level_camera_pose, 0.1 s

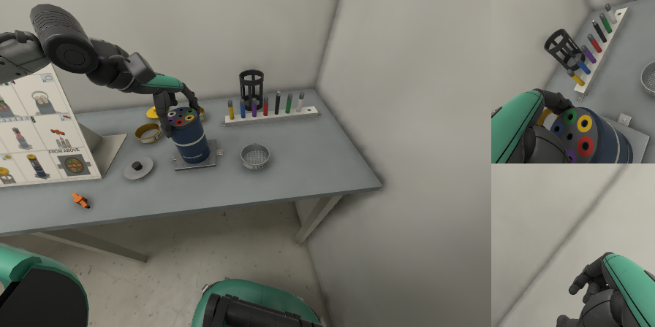R 175 -301 261, 12 82 56, 19 -57 80, 17, tips 15 24 124, 15 70 126, 6 43 74, -10 40 66, -22 39 60. L -174 253 344, -1 100 0, -48 0 -88, 81, tips 15 1 126, 24 -96 125, 6 -95 125, -9 -41 58, -21 -41 52. Base. Head 13 38. Camera 385, -4 78 62, 100 5 0
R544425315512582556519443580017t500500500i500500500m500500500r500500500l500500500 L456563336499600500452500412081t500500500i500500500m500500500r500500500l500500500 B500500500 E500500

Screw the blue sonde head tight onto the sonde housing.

R544425315512582556519442580018 L456563336499600500436499423066t500487501i499511501m501509499r499499499
